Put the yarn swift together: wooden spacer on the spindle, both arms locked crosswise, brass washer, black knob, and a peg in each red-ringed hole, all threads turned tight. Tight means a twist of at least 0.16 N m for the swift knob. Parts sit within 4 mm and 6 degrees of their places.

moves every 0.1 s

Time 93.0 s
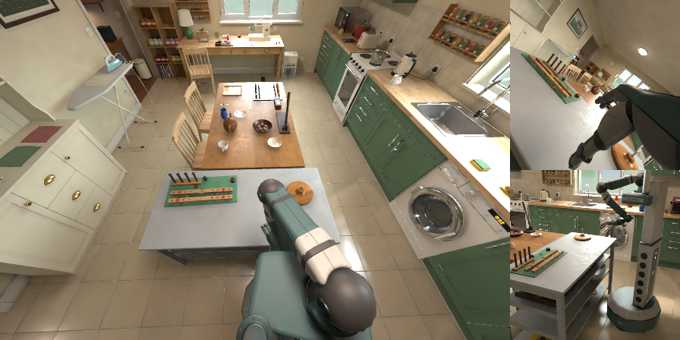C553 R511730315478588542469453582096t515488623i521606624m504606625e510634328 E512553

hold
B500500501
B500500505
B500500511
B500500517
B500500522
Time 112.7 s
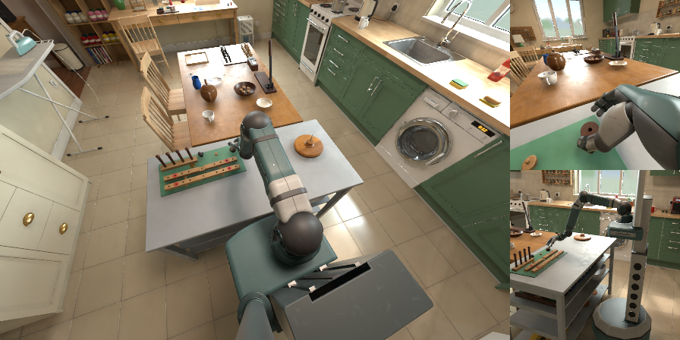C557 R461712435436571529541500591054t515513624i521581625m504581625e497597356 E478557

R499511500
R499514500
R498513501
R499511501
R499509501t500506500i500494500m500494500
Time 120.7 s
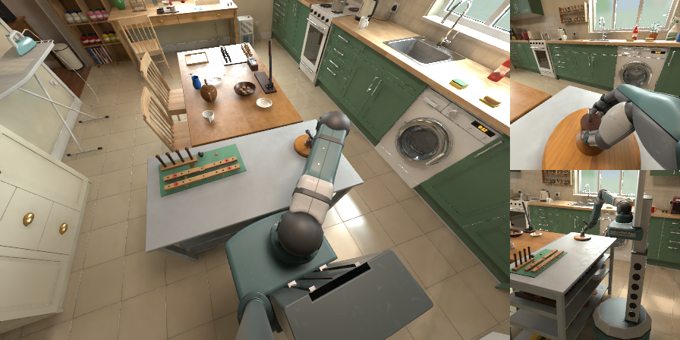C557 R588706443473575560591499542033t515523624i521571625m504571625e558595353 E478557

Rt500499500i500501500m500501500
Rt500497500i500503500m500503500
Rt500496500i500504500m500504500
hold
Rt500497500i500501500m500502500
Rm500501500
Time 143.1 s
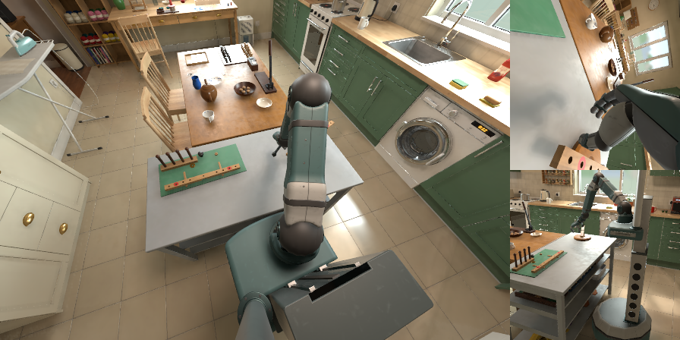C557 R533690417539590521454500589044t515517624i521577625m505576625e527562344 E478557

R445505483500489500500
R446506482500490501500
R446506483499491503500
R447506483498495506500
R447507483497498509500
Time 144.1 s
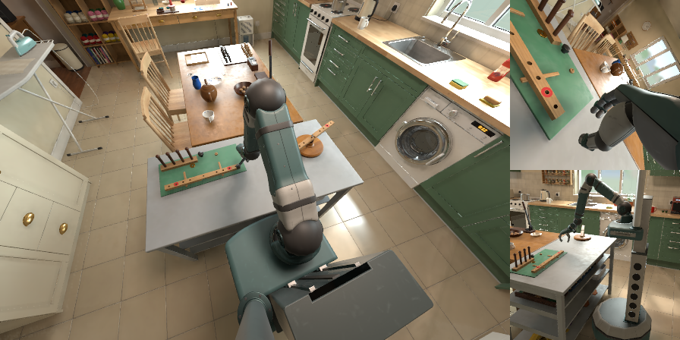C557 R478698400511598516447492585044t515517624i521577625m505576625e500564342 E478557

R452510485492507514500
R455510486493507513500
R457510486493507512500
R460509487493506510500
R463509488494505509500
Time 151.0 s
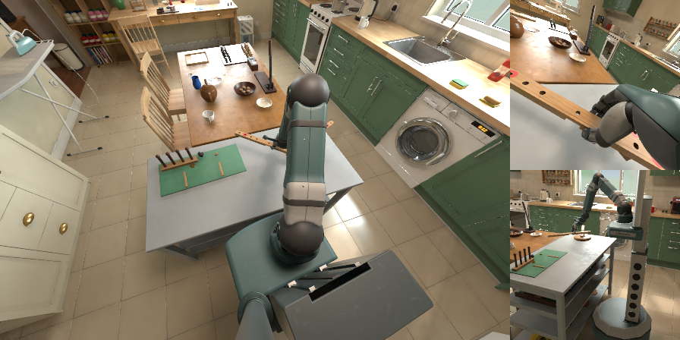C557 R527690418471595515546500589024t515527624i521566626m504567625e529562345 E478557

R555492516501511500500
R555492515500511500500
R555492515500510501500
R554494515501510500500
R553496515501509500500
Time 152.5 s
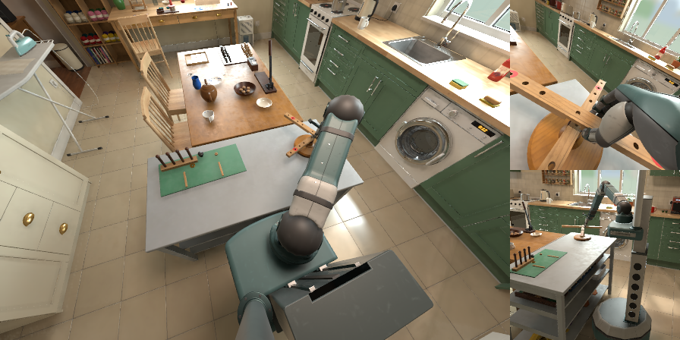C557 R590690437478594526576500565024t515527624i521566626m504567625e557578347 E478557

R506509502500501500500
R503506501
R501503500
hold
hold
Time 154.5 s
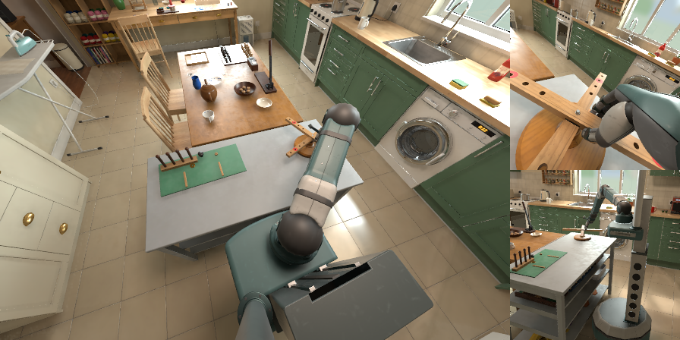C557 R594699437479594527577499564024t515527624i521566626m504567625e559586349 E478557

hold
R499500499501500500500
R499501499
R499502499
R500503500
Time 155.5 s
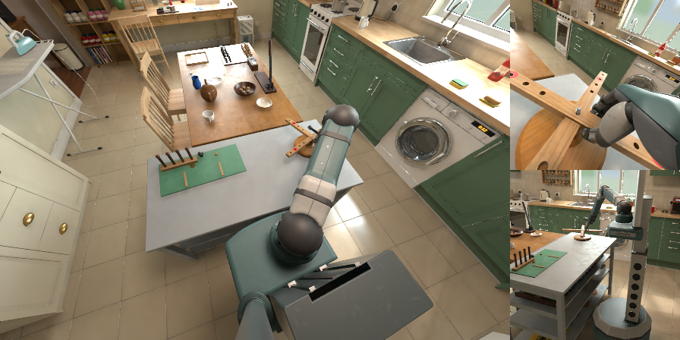C557 R593701437479594527577499564024t515527624i521566626m504567625e559587350 E478557

R500502500t500514496i500490497m500495499
R500504500t501500500i500499500m500499500
Rt500498500i500502500m500502500
R500501499t500496500i500504500m500504500
Rt500497500i500505500m500505500
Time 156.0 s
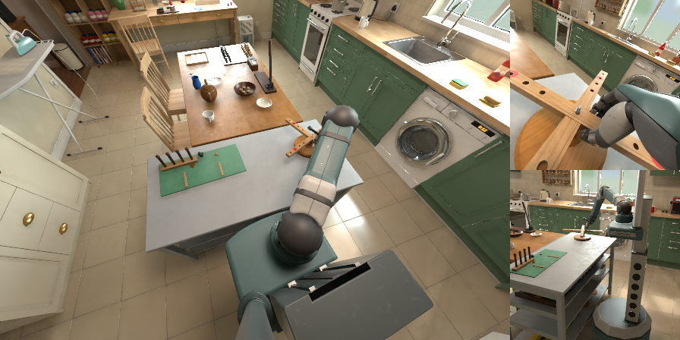C557 R593702437479594527577499564029t515524624i521569626m504569625e559588350 E478557

Rt500497500m500503500
Rm500501500
Rt500494500i500505500m500504500
R499497500i500505500m500505500
R499493500
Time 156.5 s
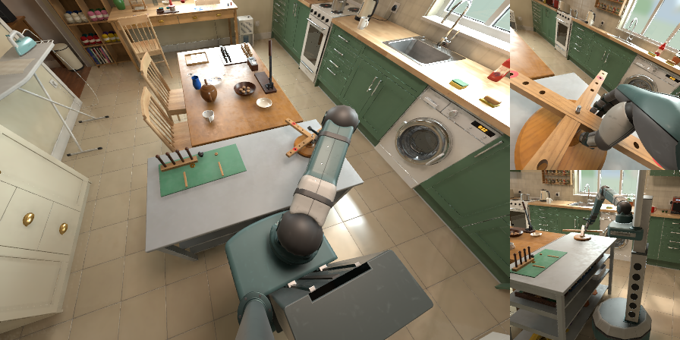C557 R593702437479594527577499564040t515519624i521575626m504574625e559588350 E478557

R500487500
R500484500m500501500
R500485500
R500489500
hold
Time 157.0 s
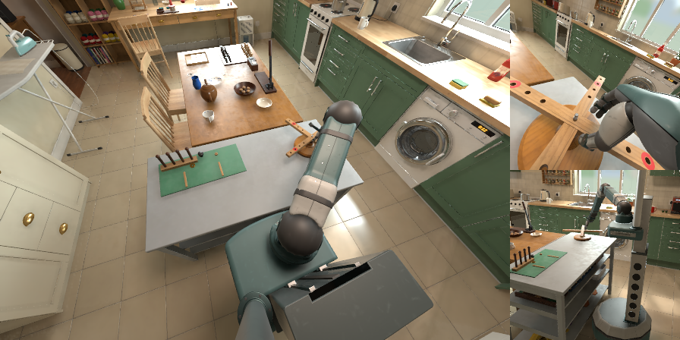C557 R593695437479594527577498564045t515517624i521577626m504577625e558583348 E478557

hold
hold
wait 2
Rt500497501i499504501m500496498
Rt500488501i498514501m501480487
Rt500480501i496521500m501472472
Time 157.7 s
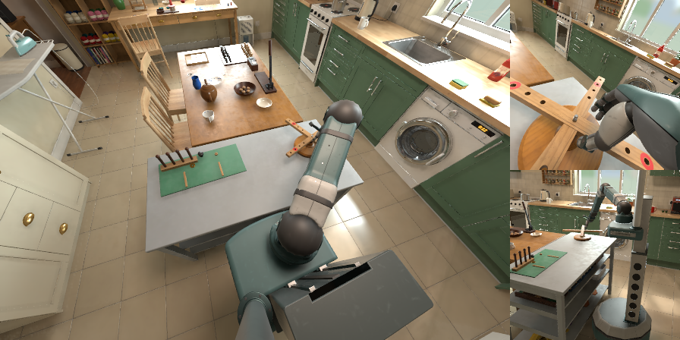C557 R593695437479594527577499564051t515509625i520587627m505563617e558582348 E478557

Rt500479499i495520498m502473458
Rt500483497i496515496m501487465
Rm501496479
hold
Rm500499497
Rt500499500
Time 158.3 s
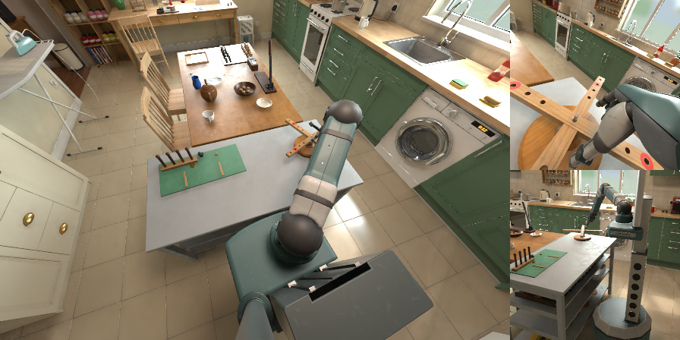C557 R593695437479594527577499564069t515488623i515602625m506544575e558582348 E478557

Ri500504499
hold
hold
R489494502500497499500t500505501i500494501
R476488504500494498500t500511502i500489502
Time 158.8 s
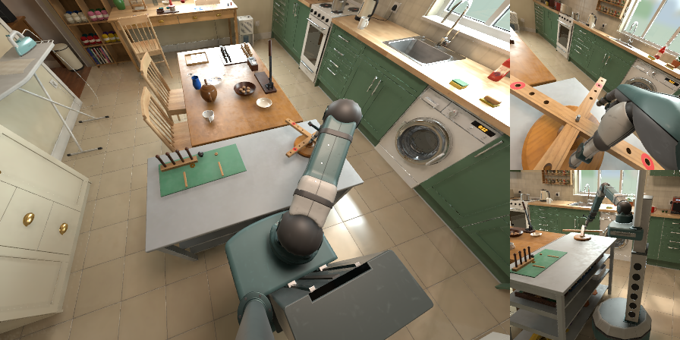C557 R592694438479594527576498565069t515489623i515604624m506543575e557582348 E478557

R462486504499490497500t500514501i500485499
R452488502499488496500t500512498i500487494
R446491500499485494500t500510493i500488487
R443494498499484493500t500511486i501489484
R442497497499483493500t501510485i501491489
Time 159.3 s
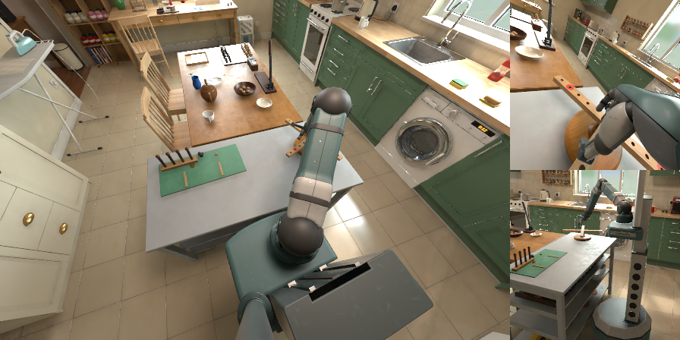C557 R565688438483596520556492583034t516511615i516578610m506543575e546573348 E478557

R442499496499483493500t501510489i500497495
R444501495499483493500t500505494i500498499
R445502494500483492500
R446503494500482492500t500500499i501497499
R448504494500483492500t500502500i501496499m500500498
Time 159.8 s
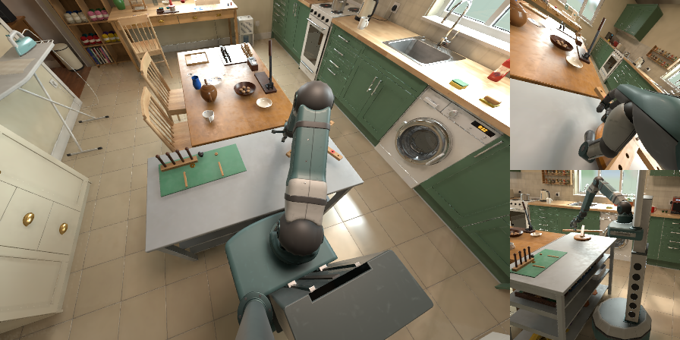C557 R538689435492598516525487596026t516518606i517574607m506543574e533569349 E478557

R449504493501483492500t500501500i500499500m500501500
R450505493501483492500i499501500
R451505492501483492500m500500501
R452505492502483492500i500501500
R453506492502483492500
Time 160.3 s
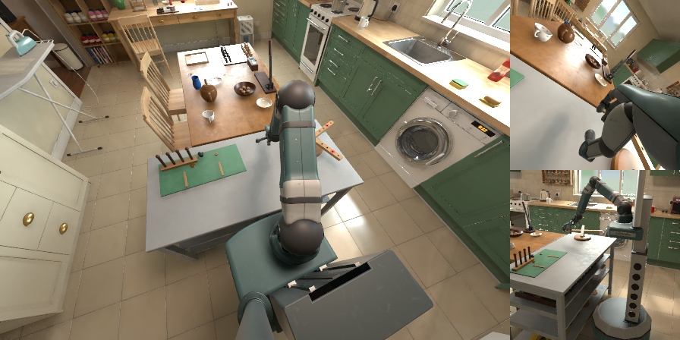C557 R513692431502599517493483598025t516519606i516574607m506544574e521569349 E478557

R453507492502483492500
R453507491502483492500
R453506491503483492500
R454507490503483492500
R454508490503483492500
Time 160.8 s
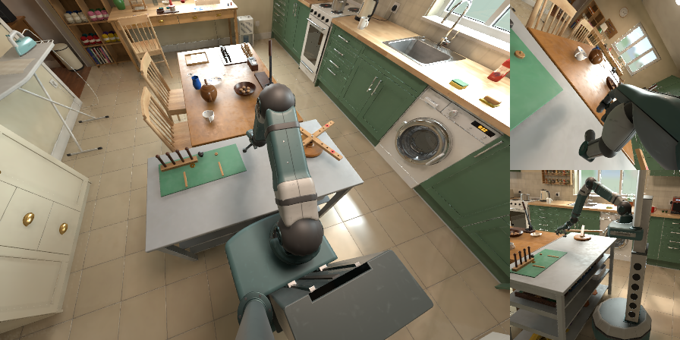C557 R490696427511597523460483590025t516519606i516574607m506544574e509571349 E478557

R454508490504483492500
R454507490504483492500
R454508489504483492500
R453509489504483492500
R452509489505483492500
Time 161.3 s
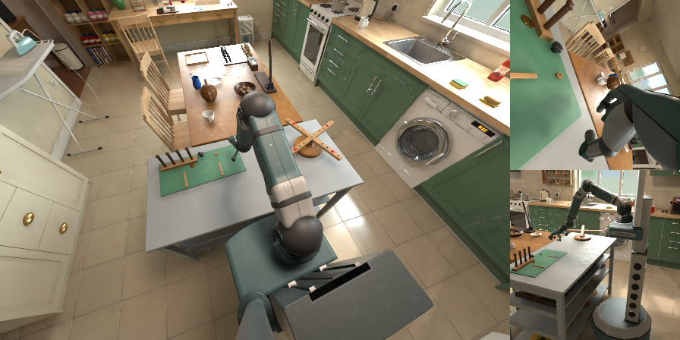C557 R467700422516592535432485572025t516519606i516574607m506544574e497575348 E478557

R452510488505483493500
R452510487505483493500
R451511487506483493500
R452510487506484494500
R452511486505484494500
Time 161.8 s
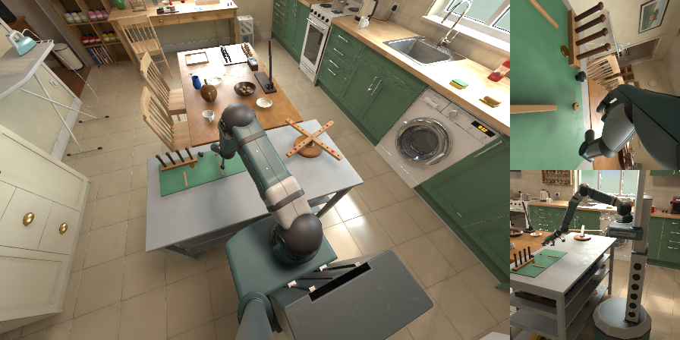C557 R444705417516587547414489549025t516519606i516574607m506544574e484582345 E478557

R453511486505485494500
R455511487506486495500
R458511488505487496500
R460510488505488496500
R462509488504489497500
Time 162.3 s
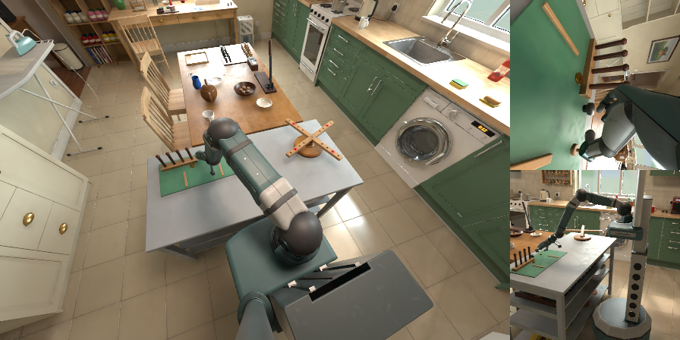C557 R420711411511580560403495524025t516519606i516574607m506544574e472591341 E478557

R465509488504491497500
R469509489503492498500
R472508491503493498500
R475508491503494498500
R478507492502494499500
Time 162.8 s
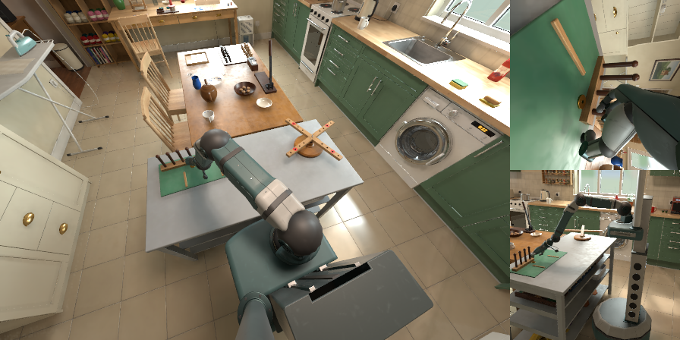C557 R406715407506576564401498511025t516519606i516574607m506544574e466599338 E478557

R481506492502495499500
R484506493501496499500
R487505494501497499500
R489504495501497500500
R492503496
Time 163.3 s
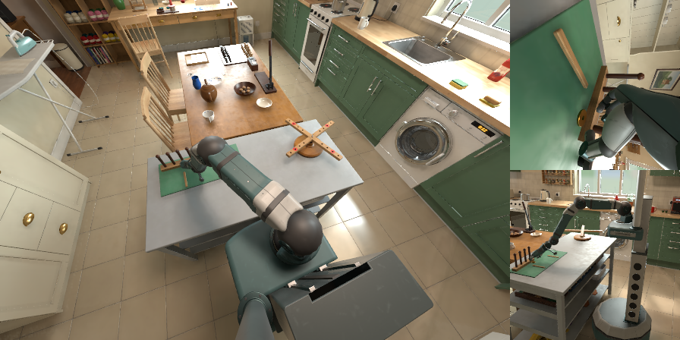C557 R398718404503575567400500504025t516519606i516574607m506544574e462604336 E478557

R494502498500499500500
hold
R499500499
hold
hold
R501504501
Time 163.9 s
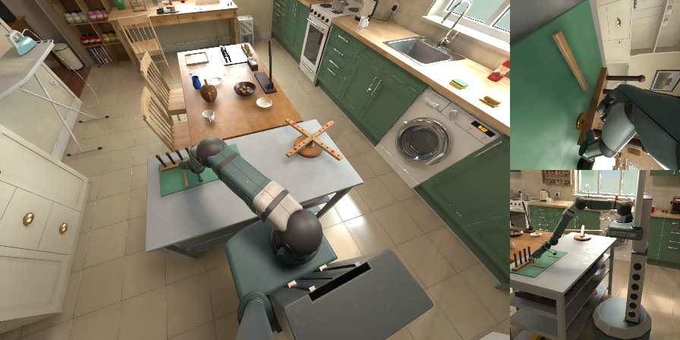C557 R396718404502575567400500503025t516519606i516574607m506544574e462605335 E478557

R501509502
R501512503
R500511503
R501509502
R501507502t501505500i501494500
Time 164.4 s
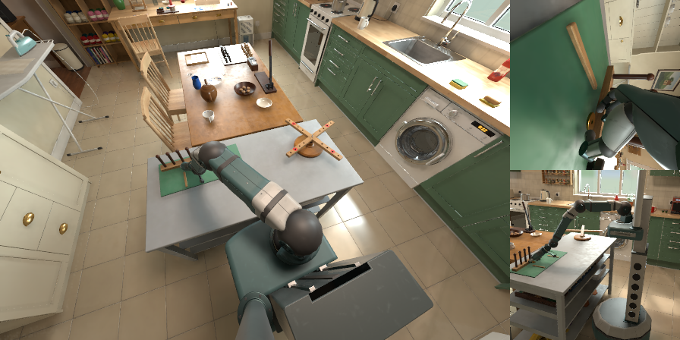C557 R397724405503574567400500504025t516519606i516574607m506544574e462610336 E478557

R500504501t501506500i500498500
R500503501500500500500t500502499i500498499m500500498
Rt501507500i500495501m501500500
Rt500502500i500496501m500500501
Ri501496501m500500501
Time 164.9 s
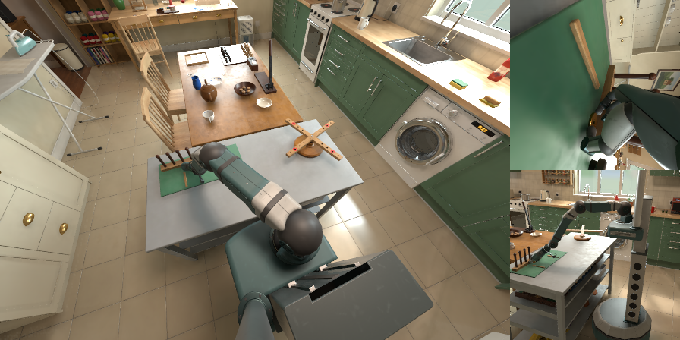C557 R396724405503574567400500504016t517525607i517569608m506543574e462612336 E478557

Rt500498499i500499499
Rt500501499i500497498m500500498
Rt501504499i501496498m500500497
R500499500t500502499i500497499m500500497
R500496500t501504499i501496499m500500497
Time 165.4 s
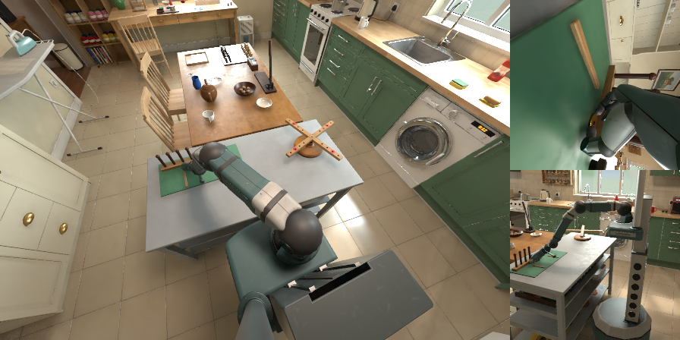C557 R397724405503574567400500504016t517525606i517568607m506544571e462612336 E478557

R500493500t500503499m500500497
R500491500t500502500i500497500m500500497
R500490500m500500497
R500490500t500502500i500498500m500500497
R500492500t500503499i500497499m500501498
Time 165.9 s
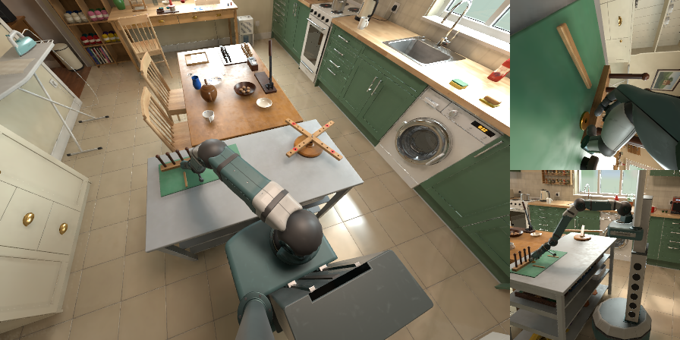C557 R397720405503574567400500504011t517528606i518564607m506544567e462607336 E478557

R500495501t500499500i500500501m500500507
Rt500502500i500498500m500500507
Rt501499501i500501501m500500506
hold
R500499499t500496500i500504500
R500499498t499493501i499508500
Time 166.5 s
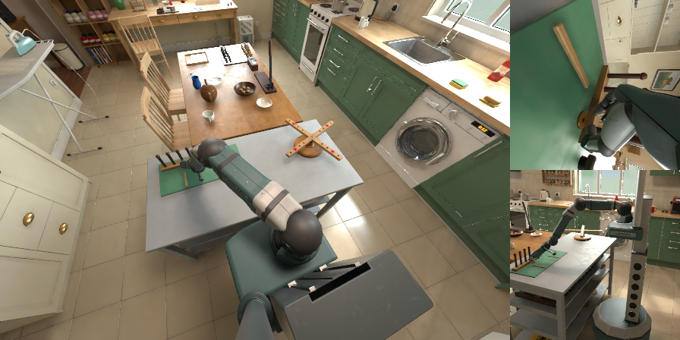C557 R397719405503574567400500504011t518528606i518564608m506544574e462606336 E478557

R500499497t499492502i499510500
R500499497t499494500i499507500
R500498497
hold
R500499499
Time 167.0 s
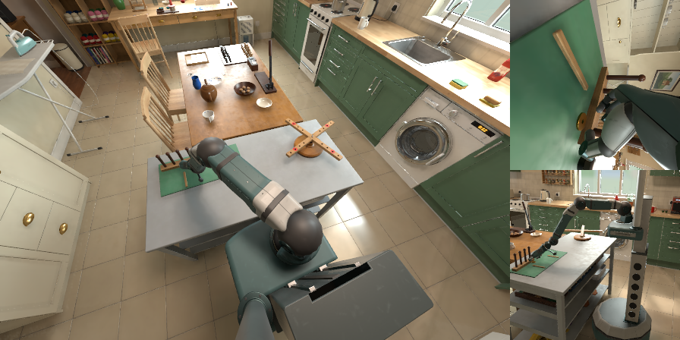C557 R396718404502574567400500503025t516519607i517574608m506544574e462605335 E478557

R500500499500500500500
hold
hold
R501504501t500498500i500502500
R501509502
R501512503
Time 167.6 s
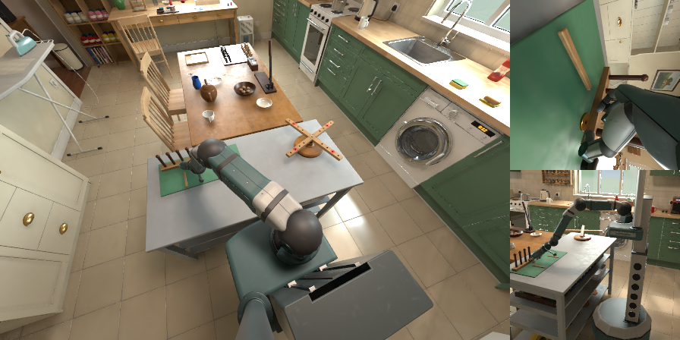C557 R397721404503575567400500504027t516518607i517576608m506544574e462607335 E478557

R501511504
R501509503
R501507502t500505500i500494500
R500505501500500501500t501512500i501488500
R500503501i501489500
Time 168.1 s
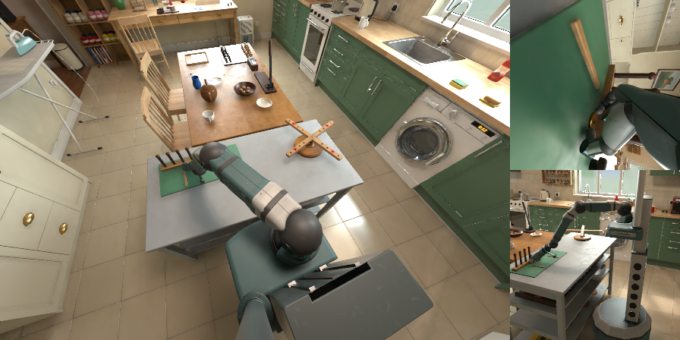C557 R397724406503574567400500504017t516524607i517568608m506544574e462612336 E478557

R500501500500500500500t501508500i501495500
Rt500497500i500499499
Rt500497499i501496498m500500499
Rt500497498m500500497
hold
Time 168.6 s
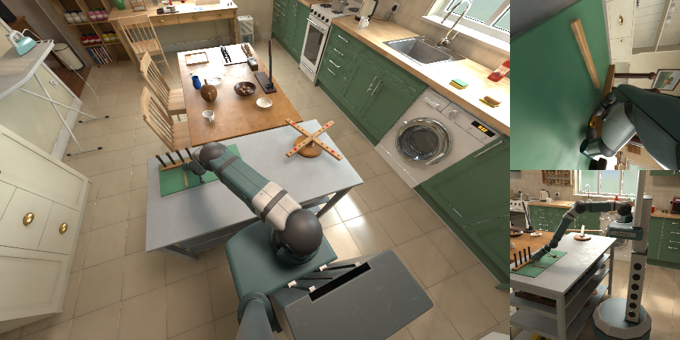C557 R397725405503574567400500504018t516522606i518566607m506544572e462612336 E478557

R501501500t501503499i501496499m500500497
Rt501505499m500500497
Ri500495499m500500497
R500500501i500494498m500500497
R500498501i501493498m500500497
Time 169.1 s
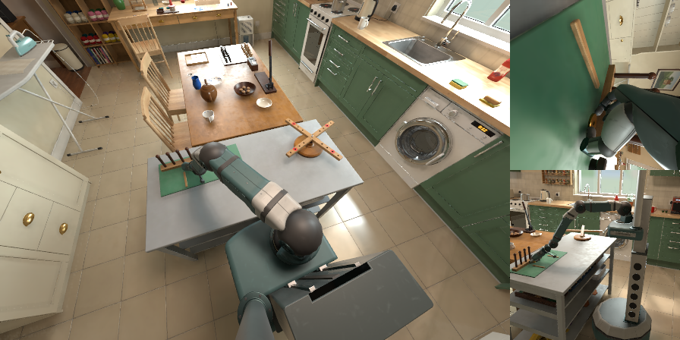C557 R397724405503574567400500504016t517524607i517567608m506544567e462612336 E478557

R500494501m500500497
R500491500m500500497
R500490500t499500499i501495498m500501498
R500490500i500496498m500501500
R500491500m500500501
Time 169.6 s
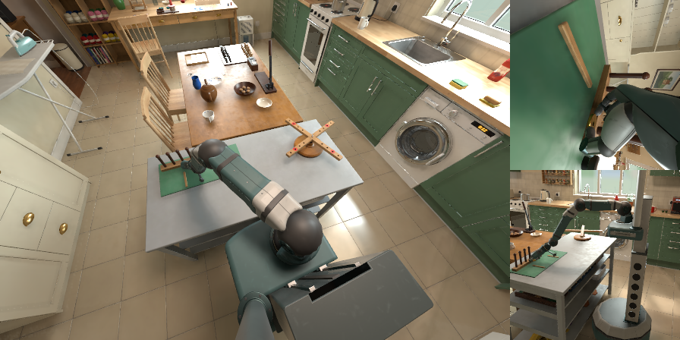C557 R397720405503574567400500504017t517523607i517566608m506545564e462608336 E478557

R500493500t499501499m500499502
hold
hold
hold
R512498502500502500500t499503498i501495498
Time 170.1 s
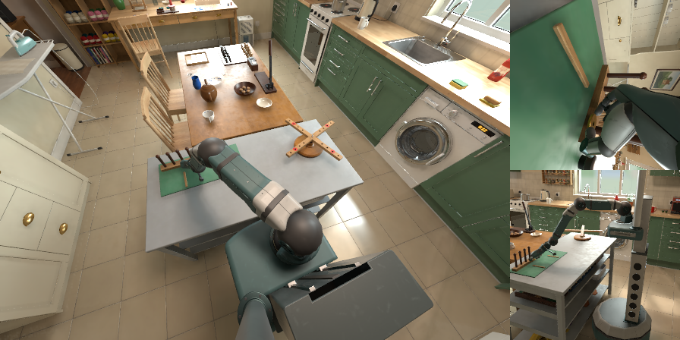C557 R397719405503574567400500504017t517523607i517566608m506544566e462606336 E478557

R525497504500503500500m500501499
R538494507500505500500m500501498
R545492509500506500500i501494498
R551491510500508500500m500500498
R553490511500508500500t500504498i501493497
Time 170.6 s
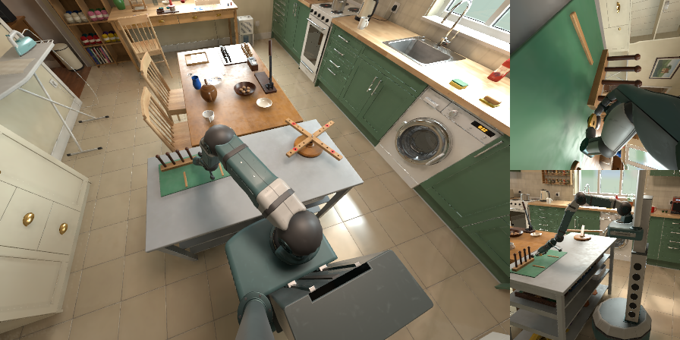C557 R419715409510574566401500515017t517524607i517567608m506545564e469597340 E478557

R554489511500508500500t500505498i501492496
R554489512500509500500t500506498i502491496
R554488513500509500500t500507497i502490495
R554488513500509499500t500506497i502491496
R554488512500509499500t499505497i501492496m500501499
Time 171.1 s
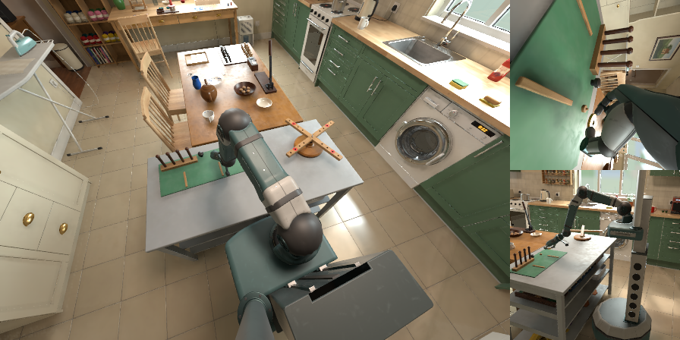C557 R444710414519574564404500529017t517524607i518567608m506545563e481587346 E478557

R554489512500510500500t499506497i501491496
R553488513500510500500t499507496i501490495
R554488513500510500500t499506497i501491496
R554488513500510499500t499505497
R554488513500510499500t499504498i501493497
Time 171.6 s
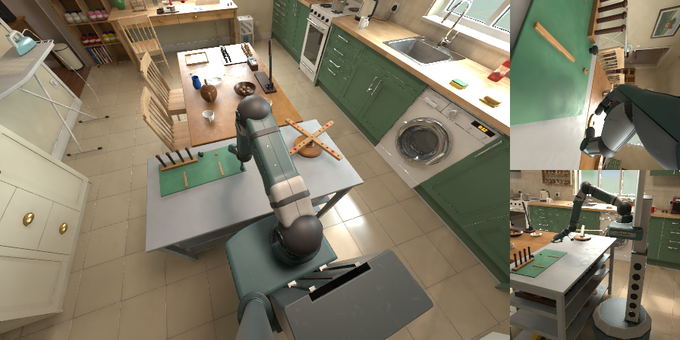C557 R475703420531574559412500547017t517524607i517567608m506546562e495579349 E478557

R555488513500510500500t499502498
R554488513500511500500
R554489513500511500500i501494498
R555489513500510500500
R555489513500510499500t499503498i501493497
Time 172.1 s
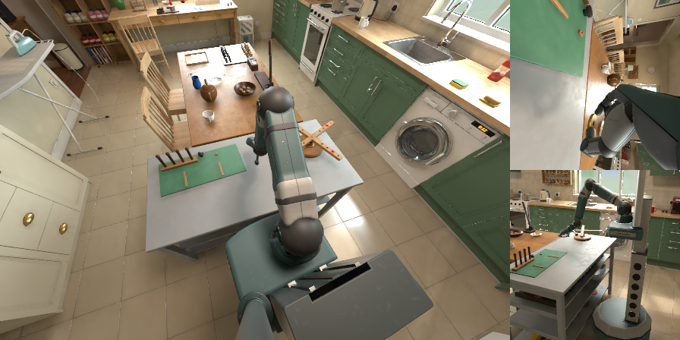C557 R503697426542574552422500563017t516524607i517567608m506546562e509574351 E478557

R554488513500510499500
R554489512500510500500i501494497
R554490512500511500500
R554490513500510500500
R554490513500510500500i501493497
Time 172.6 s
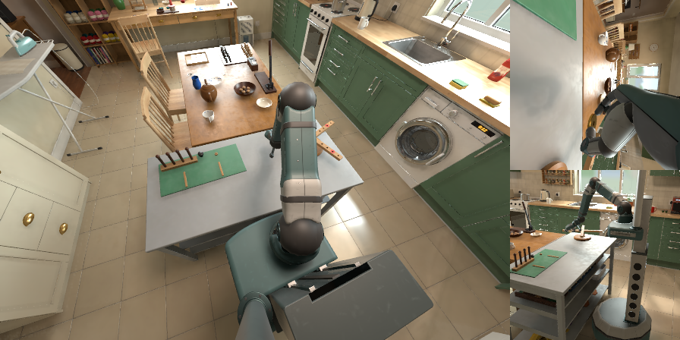C557 R530691432550574544435500576017t516524607i517567608m506546562e523571350 E478557

R555491513500510500500
R555492512500510500500
R554493512500509499500i501494498
R553493512500509499500
R550495512500508500500t500504498i502493497
